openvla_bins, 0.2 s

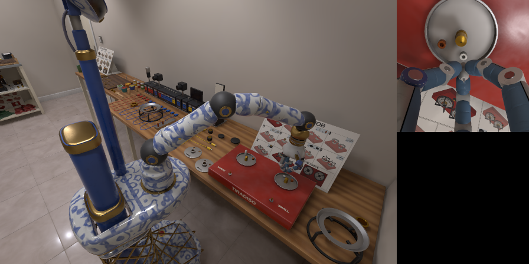R 403 167 865, 0 83 55, -74 -37 57, 6, tips 0 -10 146, 10 5 146, -10 6 146. Base. Camera 731, 1 -83 -56

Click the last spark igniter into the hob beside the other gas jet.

128 136 134 128 128 128 0 128 128 128 128 128 128 128 128 128 128 128 128
